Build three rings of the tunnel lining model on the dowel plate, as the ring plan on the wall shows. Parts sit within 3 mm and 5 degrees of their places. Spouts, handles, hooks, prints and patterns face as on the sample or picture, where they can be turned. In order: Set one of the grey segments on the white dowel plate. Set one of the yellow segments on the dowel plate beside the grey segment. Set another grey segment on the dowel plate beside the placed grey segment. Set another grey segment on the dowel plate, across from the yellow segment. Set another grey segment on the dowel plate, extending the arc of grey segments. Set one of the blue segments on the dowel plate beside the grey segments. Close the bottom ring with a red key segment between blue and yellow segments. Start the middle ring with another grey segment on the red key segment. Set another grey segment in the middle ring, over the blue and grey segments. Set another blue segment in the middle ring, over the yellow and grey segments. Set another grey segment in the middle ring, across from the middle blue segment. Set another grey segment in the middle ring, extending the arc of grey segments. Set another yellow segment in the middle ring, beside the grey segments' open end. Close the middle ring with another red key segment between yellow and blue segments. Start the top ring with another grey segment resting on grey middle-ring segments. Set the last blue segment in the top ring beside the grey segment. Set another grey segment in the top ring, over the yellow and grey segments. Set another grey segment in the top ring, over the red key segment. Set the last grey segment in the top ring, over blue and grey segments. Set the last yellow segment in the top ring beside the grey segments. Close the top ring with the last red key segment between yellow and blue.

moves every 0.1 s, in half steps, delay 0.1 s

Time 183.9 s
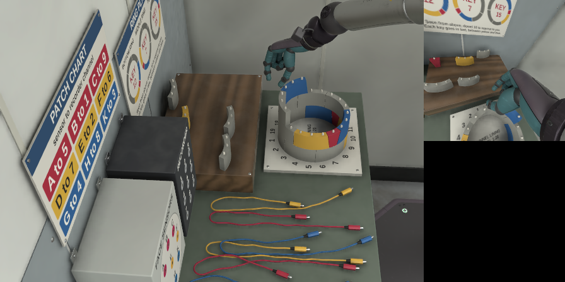C546 R526731526477594476428500570014t515526625i515567625m506543573r490541566l479539559e607637463

R442494447523458484500
R441500445522460487500
R443506444523460488500
R443512444524460490500
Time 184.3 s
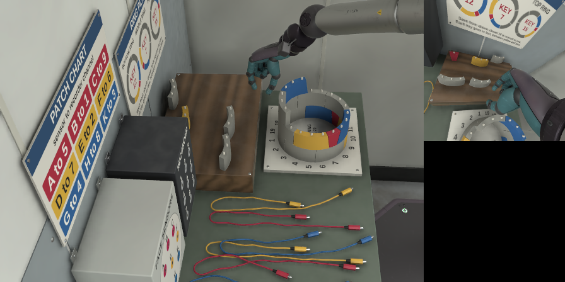C546 R516731517491598485414499551014t515526625i515567625m507543574r490541566l479539559e605642459

R443518444527460491500
R443524444528460493500
R444528443526460494500
R445534445527460495500
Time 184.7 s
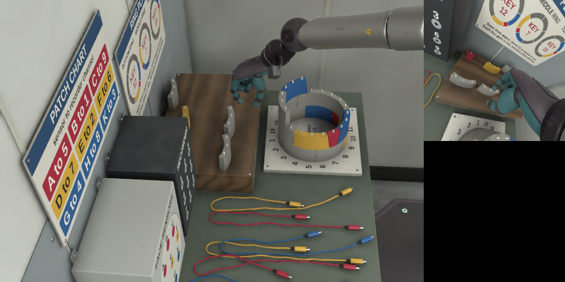C546 R507734508498600499405498530014t515526625i515567625m507543574r490541566l479539559e601648455

R445538445526460498500
R449544447527462500500
R453544452523466502500
R467546465516476501500
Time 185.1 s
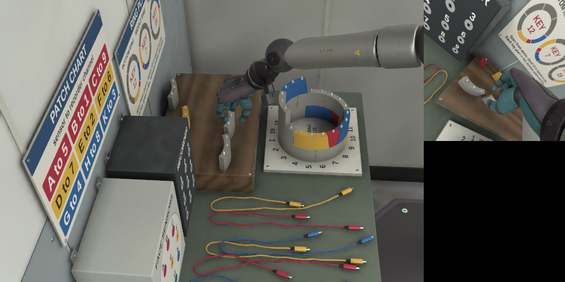C546 R498741500498599514400497507014t515526625i515567625m507543574r490541566l479539559e597655453

R480544479510484502500
R491536491
R498524496
hold
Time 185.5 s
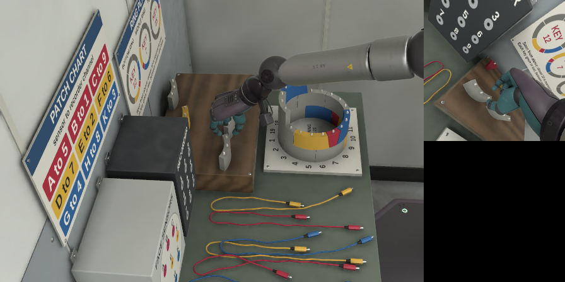C546 R494748496496598520400497498014t515526625i515567625m507543574r490541566l479539559e594660452

hold
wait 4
R502498504
hold
hold
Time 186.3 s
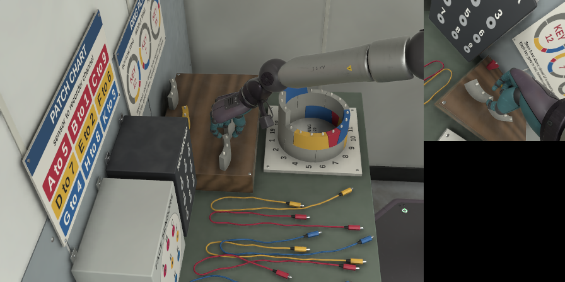C546 R494749496496598520400497498014t515526625i515567625m507543574r490541566l479539559e594661452

hold
R504498503496500502500
R504500503494500505500
R504502504488500508500
R504504504486500512500
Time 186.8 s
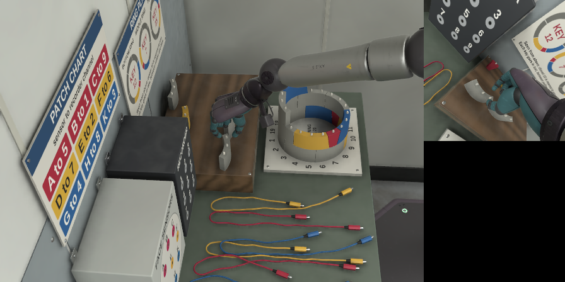C546 R494749496495598519400496498014t515526625i515567625m507543574r490541566l479539559e593660453

R504502504482498513500
R504504504482498513500e491466545
R506502504480498514500
R504506504482498513500
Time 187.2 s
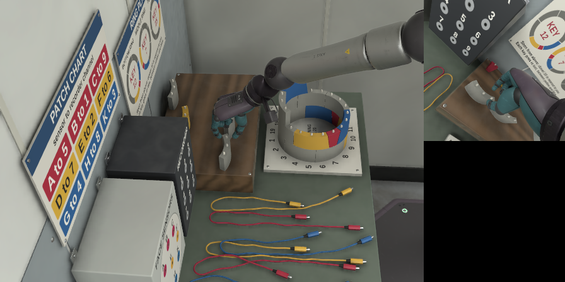C546 R494750496489599510401489498014t515526625i515567625m507543574r490541566l479539559e592654459

R504518504486498512500
R502530504489498510500
R502536504494500505500
R502532504
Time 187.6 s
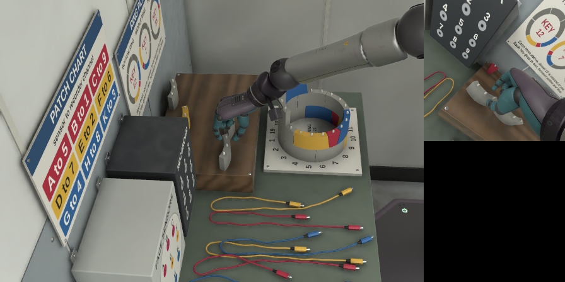C546 R494752496483598502402483498014t515526625i515567625m507543574r490541566l479539559e590655461

R504522503
hold
hold
hold
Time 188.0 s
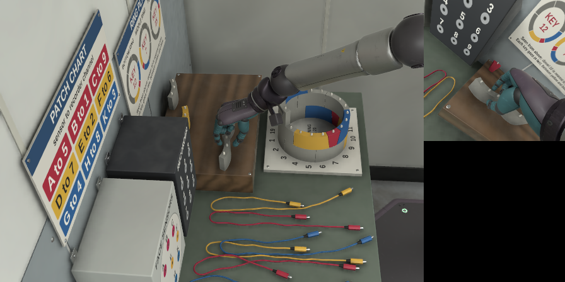C546 R494757496481598500402481498014t515526625i515567625m507543574r490541566l479539559e588659460

hold
Rt500506500i500495500
hold
Ri500495500
Rt500505500i501495500
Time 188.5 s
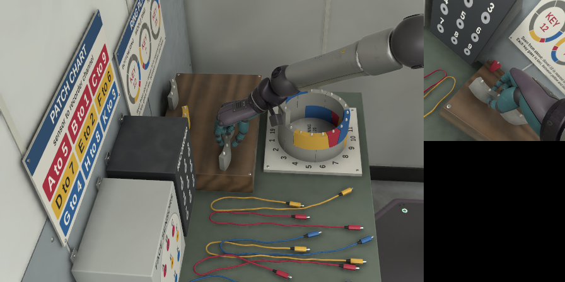C546 R494757496481598500402481498007t515531625i515563625m507543574r490541566l479539559e588659460

Rt500505500i501495500
Rt500501500i500499500
Rt500504498i500495498m500500499r500500499
Rt500508497i501490497m500500497r500500497l500500498
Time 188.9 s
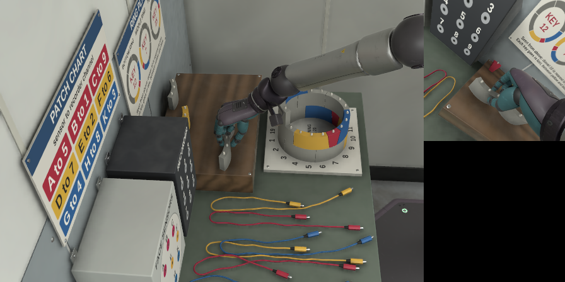C546 R494757496481598500402481499005t515532625i516562626m507543574r490541566l479539559e588659460

Rt501512496i502488496
Rm500500497r500500497l501500497
R503492501i502489496m500500497r500500497
R503480501m500500497r500500497l501500498
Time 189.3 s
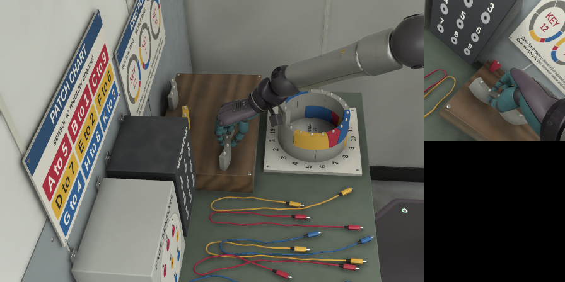C546 R494757496481598500402481499003t515533624i516560625m507543571r490541563l479540557e588659460

R503458501m500500497r500500497l500500498
R505432502500502500500
R518414504499512503500m500500497r500500497l500500498
R538414505498526505500
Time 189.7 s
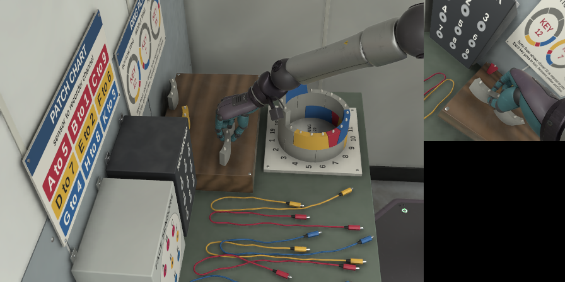C546 R494750496481598500402481499003t515533624i516559625m507544568r490540560l479540554e591654461

R556424505500538509500m500500497r500501497l500501498e580440480
R567438504500544509500e585452468
R570446505500546509500e586462466
R568450506500548509500t502512497m500501498r499501499l500501499e584462476
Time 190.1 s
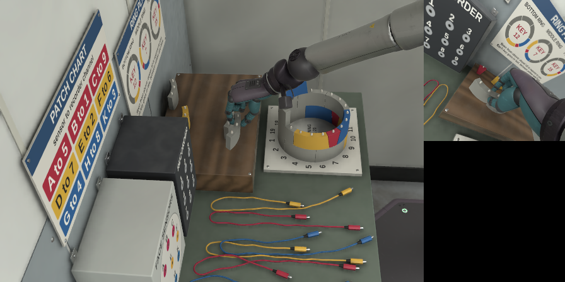C546 R502738497477597504405477519003t515533624i516559625m507544564r490541557l479541552e603643460

R568454506502548508500e580462489
R564458506502550508500e570462501
R564466506503550505500r500502499e559464511
R558474504502550504500
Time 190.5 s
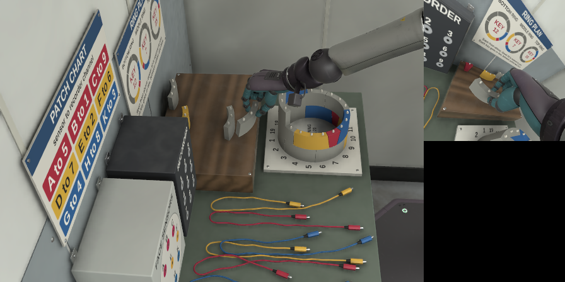C546 R513730498474596511415472544004t515533625i516559625m507545563r490542556l478541551e616637457

R552478505501550502500
R547484503498550501500
R542490503497550499500
R539496503496548497500
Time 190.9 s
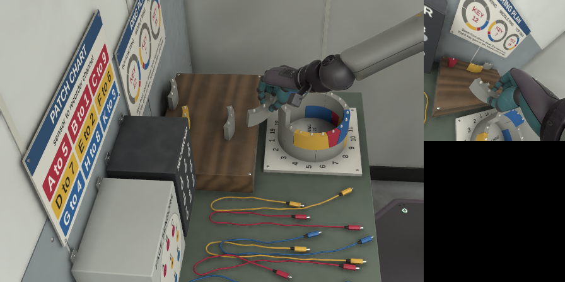C546 R521727499477596518431471566004t515533625i516559625m507545563r490543556l478541551e623633459

R537498502496548497500
R536498504496548497500
R536500504496550497500
R536500504497550499500
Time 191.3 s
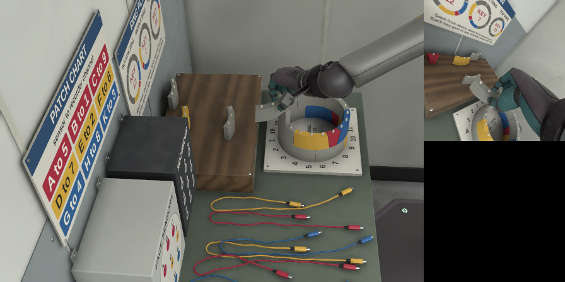C546 R527727499484596522451473583004t515533625i516559625m507545563r490543556l478541551e623633459

R536500504496550500500
R536500504496548500500
R536500504496548500500
R535500507496548500500
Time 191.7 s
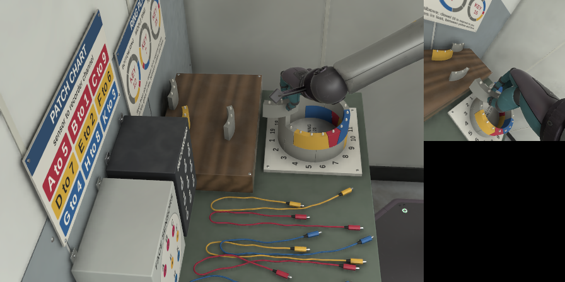C546 R532727499489597523474475593004t515533625i516559625m507545563r490543556l478541551e621635457

R537500506496550500500
R534500505496550500500
R536500504496550500500
R537500506496548500500
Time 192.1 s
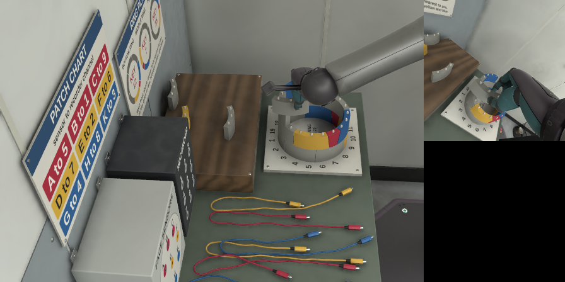C546 R539728500496597523504477597004t515533625i516559625m507545563r490543556l478541551e618637456

R536500504494548501500t502513496i501490497
R534500505496546502500
R528508506496538502500
R521522505498526501500
